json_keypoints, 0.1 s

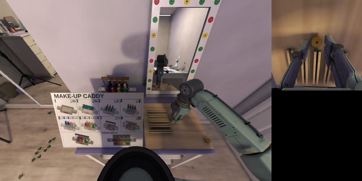R 526 -234 48, 0 0 -100, -100 -6 0, 33. Base. Camera 238 0 556, 72 0 -70, 1 -100 0
{"arm": {"points": [526.3, -234.7, 168.2, 552.7, -232.9, 48.2, 499.7, -235.9, 48.2]}, "base": [0.0, 0.0, 0.000]}

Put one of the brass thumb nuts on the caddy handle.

{"arm": {"points": [526.2, -234.5, 159.9, 552.4, -230.2, 39.9, 500.0, -238.7, 39.9]}, "base": [-0.1, 0.1, 0.000]}
